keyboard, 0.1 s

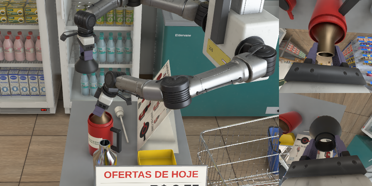R -214 916 1724, 0 100 0, -40 0 91, 53. L -137 1047 1472, -43 90 5, -12 0 -99, 43. Base. Camera 1281, 2 54 84, 100 -4 0

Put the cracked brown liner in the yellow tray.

R> x10 L> r4 x10
